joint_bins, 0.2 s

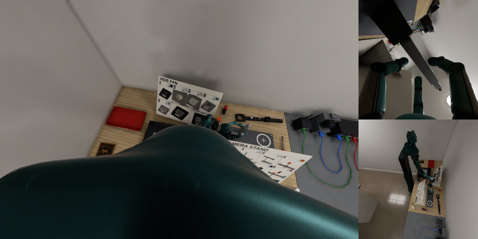R joints 19 10 66 -56 -80 65, 390 -345 963, 9 -100 -1, 46 3 89, 51, tips 0 -34 153, 29 17 153, -30 17 153. Torso joints 819. Base. Camera 89 10 1691, 40 7 -91, 17 -99 0

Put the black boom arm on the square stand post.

117 121 143 124 112 125 99 128 127 128 128 128 128 127 128 128 128 128 128 128
